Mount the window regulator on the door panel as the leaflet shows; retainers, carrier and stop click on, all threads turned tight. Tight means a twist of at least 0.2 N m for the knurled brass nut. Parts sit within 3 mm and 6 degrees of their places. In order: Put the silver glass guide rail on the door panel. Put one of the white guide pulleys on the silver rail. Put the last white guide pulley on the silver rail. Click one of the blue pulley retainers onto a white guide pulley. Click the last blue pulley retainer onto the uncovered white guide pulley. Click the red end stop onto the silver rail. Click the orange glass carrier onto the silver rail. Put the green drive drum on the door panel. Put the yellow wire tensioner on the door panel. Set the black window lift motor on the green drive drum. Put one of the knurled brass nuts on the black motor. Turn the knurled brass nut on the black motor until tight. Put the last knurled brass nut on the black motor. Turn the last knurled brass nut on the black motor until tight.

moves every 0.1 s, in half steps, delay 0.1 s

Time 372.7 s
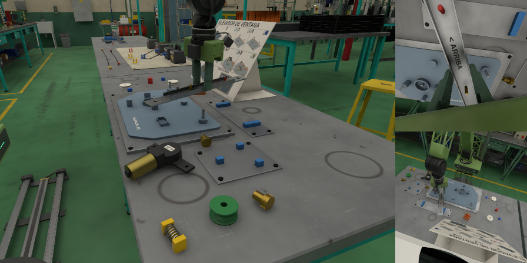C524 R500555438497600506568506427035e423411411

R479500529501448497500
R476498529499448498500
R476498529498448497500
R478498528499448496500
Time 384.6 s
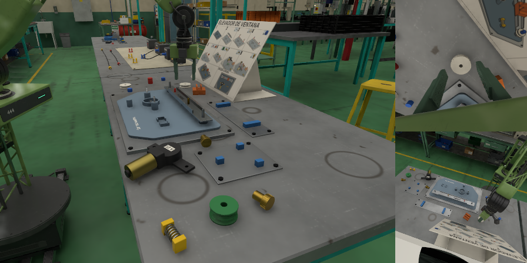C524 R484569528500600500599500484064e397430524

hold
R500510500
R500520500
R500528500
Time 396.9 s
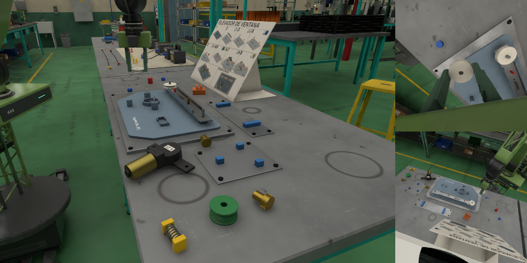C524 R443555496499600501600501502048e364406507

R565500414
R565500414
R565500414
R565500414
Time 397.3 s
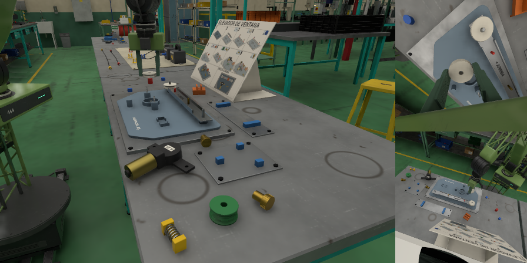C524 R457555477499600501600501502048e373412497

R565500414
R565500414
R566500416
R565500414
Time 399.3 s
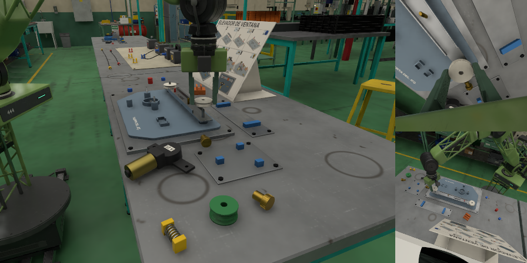C524 R501560418500600500600500502048e404451461

R498512501
R500510500
R500508500
R500512500
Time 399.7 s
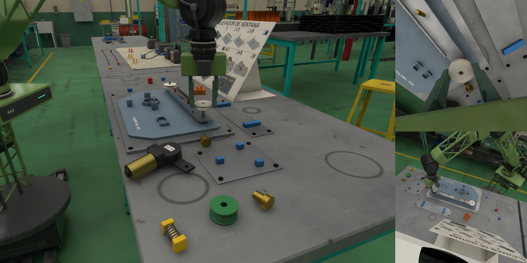C524 R501563418500600500600500502048e404452461

R500516500
R500522500
R500522500
R500518500
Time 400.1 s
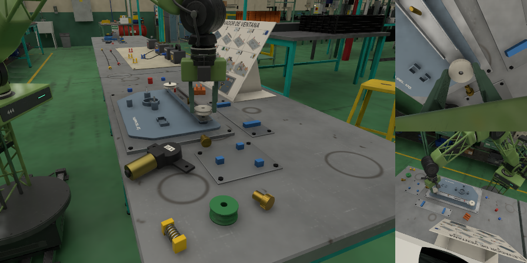C524 R501566418500600500600500502048e405453461

R500514500
R500506500
R500502500
hold
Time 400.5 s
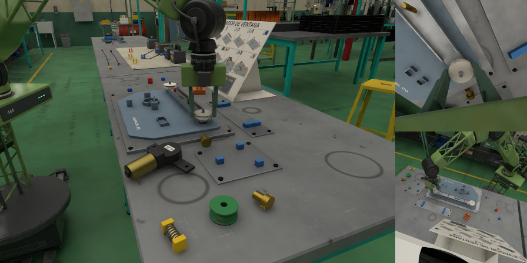C524 R501569418500600500600500502048e406455460

hold
R500500500500500500510
hold
hold
hold
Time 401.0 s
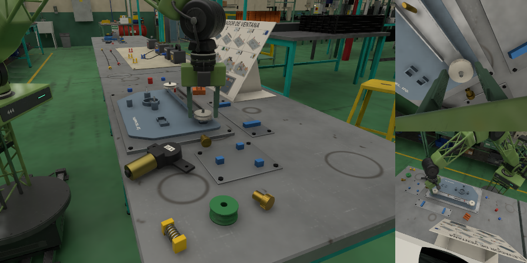C524 R501569418500600500600500502059e406455460

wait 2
R500480500
R498460501
R491450511
R481454522500500500475
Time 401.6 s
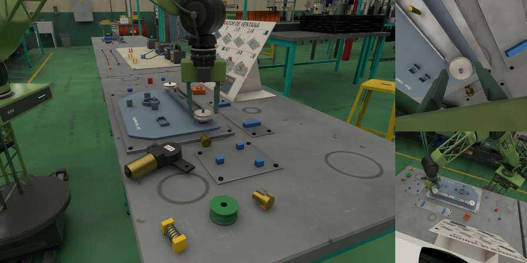C524 R501565418500600500600500502059e405453461

R466464543
R450476561
R440490578
R434498584
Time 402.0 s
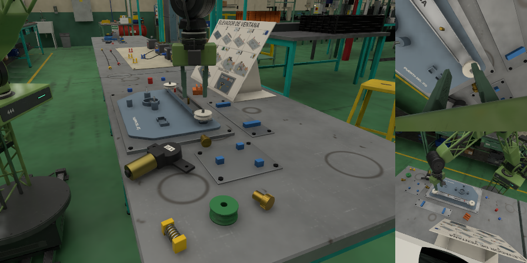C524 R494557427500600500600500502037e398442467

R432500588
R429500588
R430498589
R429498588
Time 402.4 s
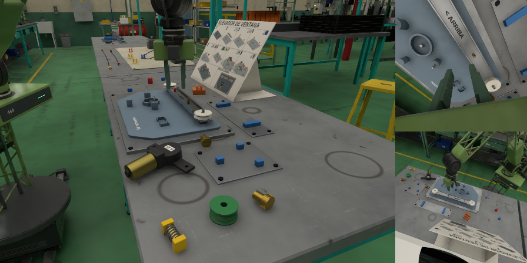C524 R479557446500600500600500502034e389429478

R429500588
R431500587
R432500588
R432498588
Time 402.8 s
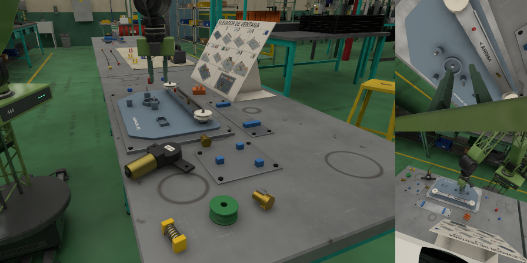C524 R464557465500600500600500502034e379418489

R430498589
R430500589
R431500587
R431500587
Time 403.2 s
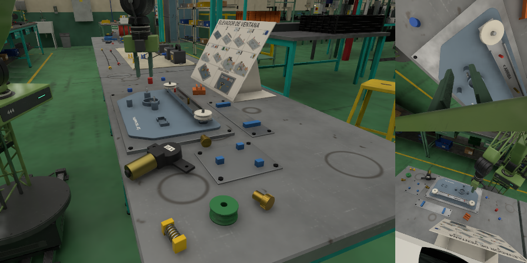C524 R450557482500600500600500502034e370410500

R431500587
R436502583
R446514569
R459526553
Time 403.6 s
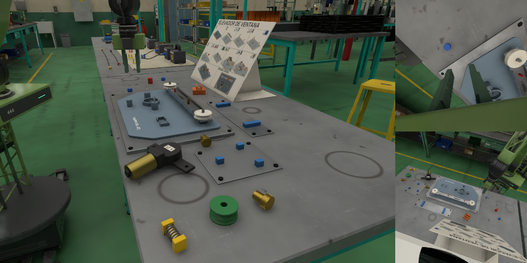C524 R434557503500600500600500502034e361404510

R474542533
R489552515
R499550506
R498540501
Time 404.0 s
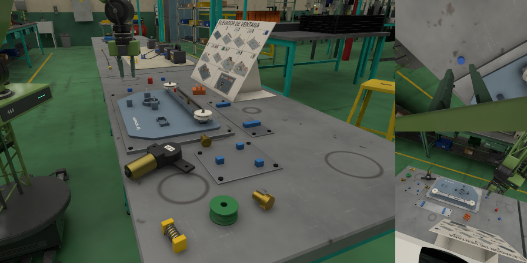C524 R427565511500600500600500502034e364405514

R500522500
hold
hold
R500500500
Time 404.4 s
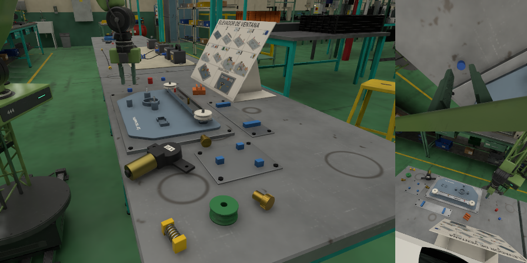C524 R427571512500600500600500502034e368408514

R500502500
R500510500
R500520500
R501526502
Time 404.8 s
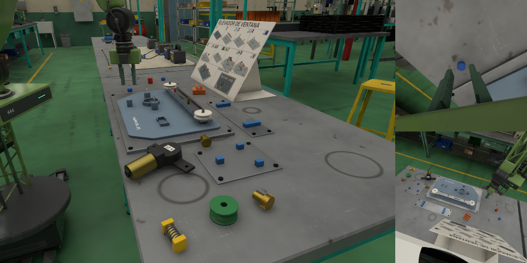C524 R427572512500600500600500502034e369409514

R501528502
R498526501
R498520501
R500510500
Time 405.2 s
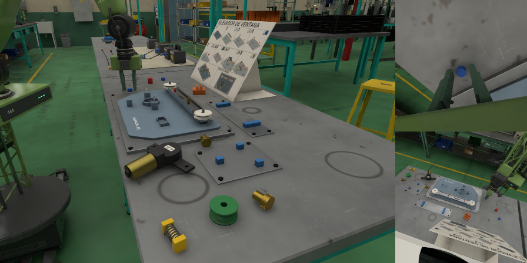C524 R427577512500600500600500502034e374412514

hold
R500500500
R500500500500502500466
hold
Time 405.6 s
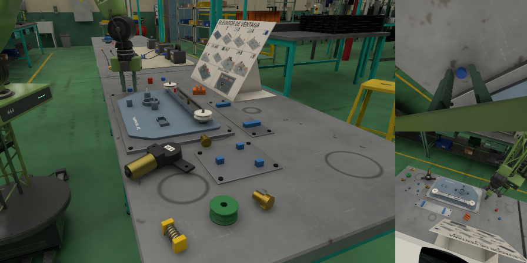C524 R427579512500600500600500502034e375412514

hold
hold
hold
hold
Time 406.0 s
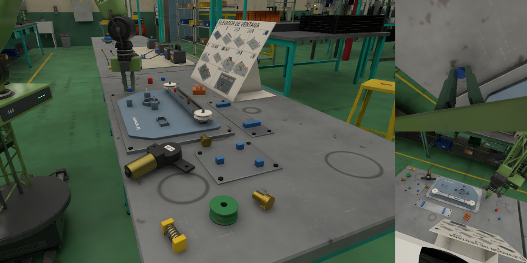C524 R427579512500600500600500501019e375412514

hold
hold
R500482500
R500460500
R500442500
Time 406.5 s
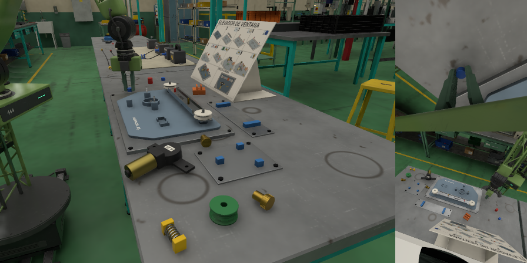C524 R428577512500600500600500501018e374412514

R502434499
R505432494
R511438485
R526456467
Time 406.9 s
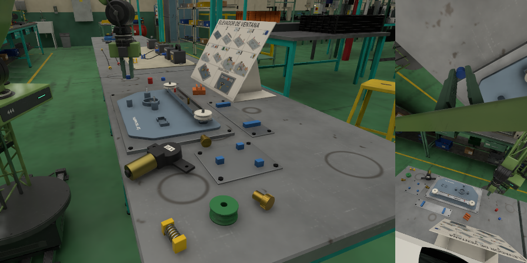C524 R428564511500600500600500501018e363405514

R540470448500502500500
R556486430500504500500
R565496419500506500500
R569500413500506500500
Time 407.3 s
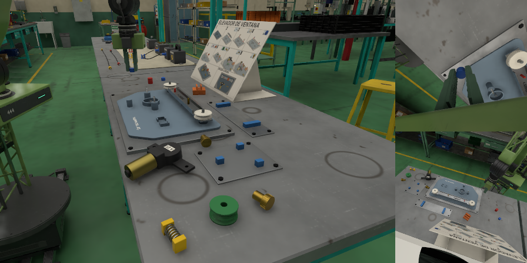C524 R436556501500600500600500500018e362405509

R568500412497504499500
R568500412497504499500
R569502413499506498500
R570502411500506500500
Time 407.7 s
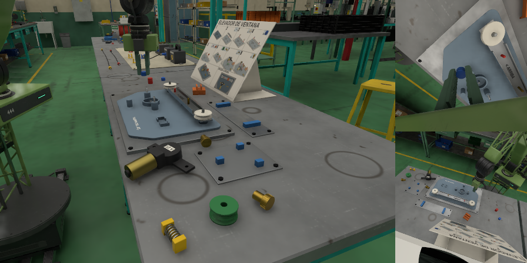C524 R451556482499600500600501496018e371411498

R568500412499504498500
R569500413499504498500
R569498413499506498500
R569502413500506500500
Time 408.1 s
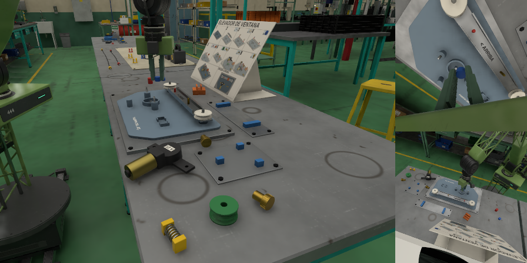C524 R466556463499600500600501493018e380420488

R569502413500504500500
R568500412499504498500
R568500412499506498500
R568500412
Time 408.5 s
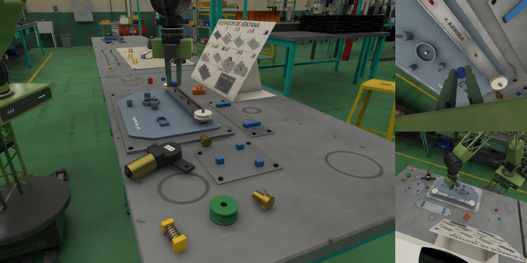C524 R481556443499600500599501489018e390430477

R569502416499504498500
R561506424499504498500
R551512436500504500500
R535518456
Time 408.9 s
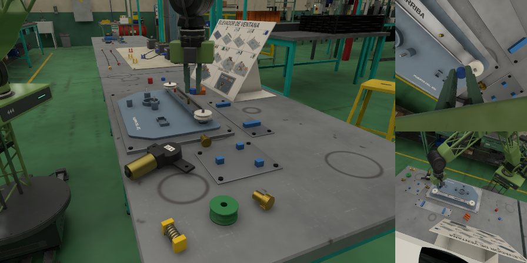C524 R495556425500600500599500485018e399444466

R521520474499502498500
R509516489
R502512496
R500506500
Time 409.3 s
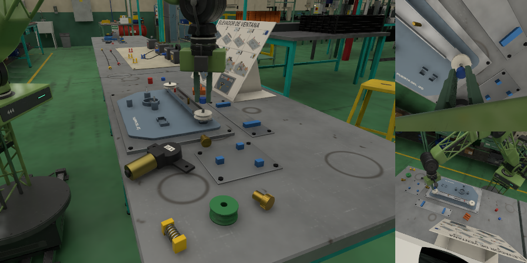C524 R501560418500600500599500484018e404451461

hold
hold
R500506500
R498512501
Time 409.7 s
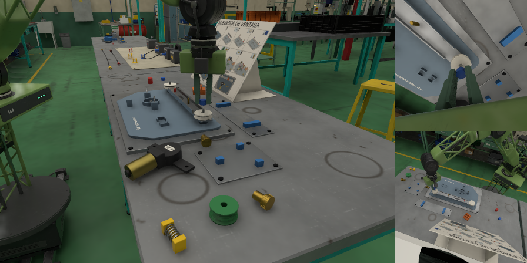C524 R501561418500600500599500484018e404451461

R498514501
R500512500
R500510500
R500510500
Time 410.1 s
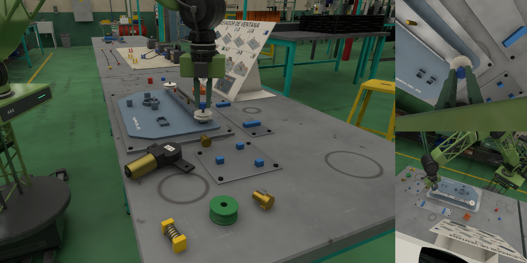C524 R501564418500600500599500484018e405452461

R500508500
R500508500
R500504500
hold
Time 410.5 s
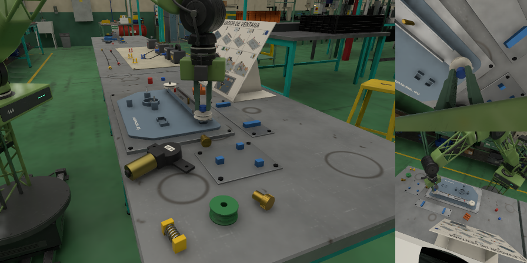C524 R501566418500600500599500484018e405453461

hold
R500504500
R500510500
R500514500
R500514500
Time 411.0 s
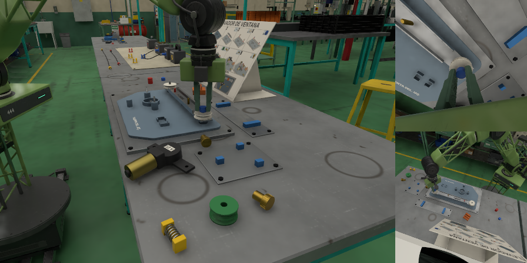C524 R501567418500600500599500484018e405453461

R500520500
R500524500
R500530500
R500532500
hold
R500534500
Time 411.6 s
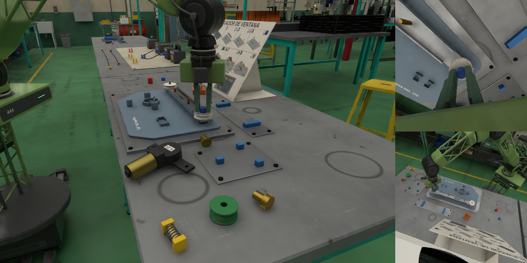C524 R501567418501600500599499484018e406454461

hold
hold
R500528500
R500522500
R500516500
R500508500
R500502500
R500498500
hold
R500496500
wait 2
R500496500500500500510
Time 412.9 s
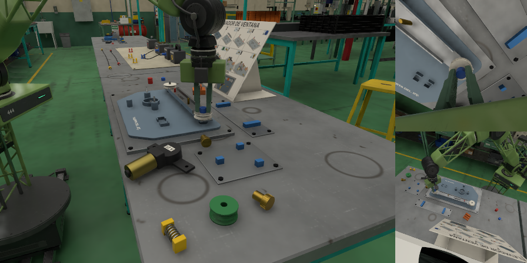C524 R501567418500600500599500484018e405454461

hold
hold
hold
hold
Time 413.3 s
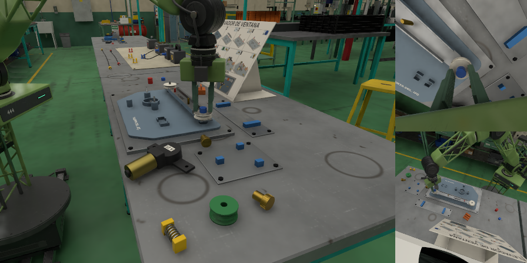C524 R501566418500600500599500484029e405453461

hold
R498484501
R497466507
R491458523
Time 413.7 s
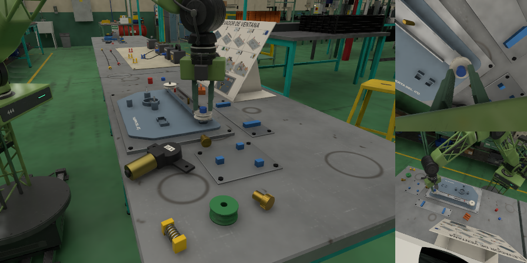C524 R501565418500600500599500484029e405453461

R488464542500500500505
R479474568
R471486588
R467496600
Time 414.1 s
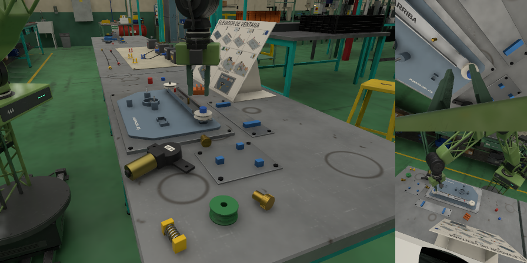C524 R498557427500600500599500484034e401445467

R465498604
R465500607
R467500608
R466500606
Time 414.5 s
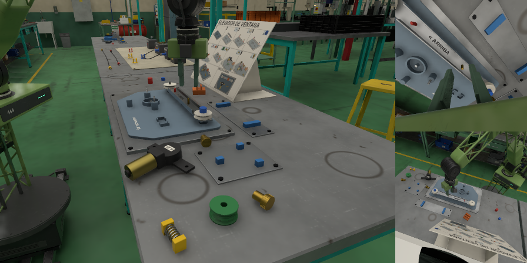C524 R490557453500600500599500484034e396434480

R465500607
R465500607
R466500606
R466500606
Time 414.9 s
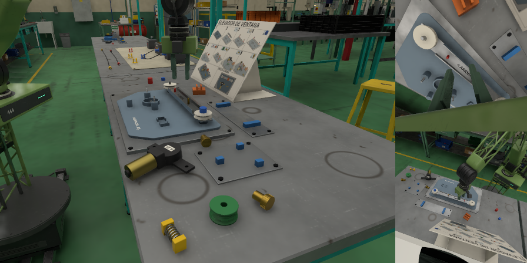C524 R482557476500600500599500484034e391427494

R466498606
R466500606
R466500606
R466500609
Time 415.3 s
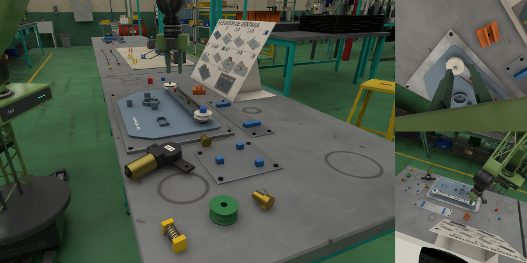C524 R475557499500600500599500484034e386421506

R467500608
R466498606
R465500604
R466500606
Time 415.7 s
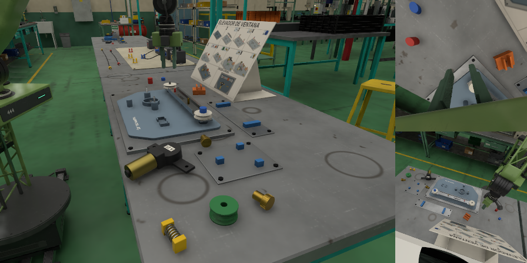C524 R467557523500600500599500484034e381417519

R466500606
R466500606
R467504600
R473514584
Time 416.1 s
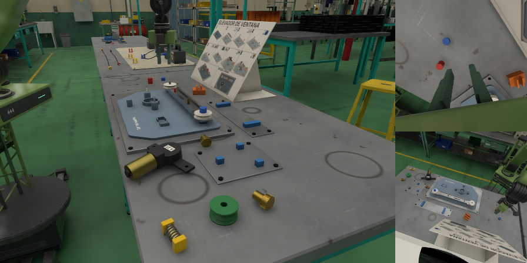C524 R460557546500600500599500484034e377414532

R479526565
R487542538
R495552518501498502500
R499550506
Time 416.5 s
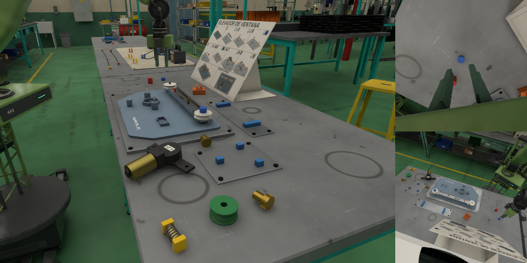C524 R456564558500600500599500484034e378416540

R498540501
R500522500
R500508500
R500500500
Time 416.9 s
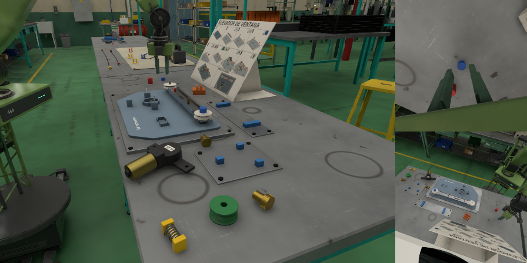C524 R456571558499600500599501485034e383420542

hold
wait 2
R500510500
R502520499
R503526501
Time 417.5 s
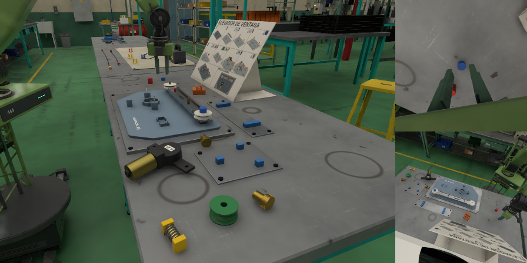C524 R456572558500600500599500485034e383420542

R503528501
R503526501
R502520499
hold
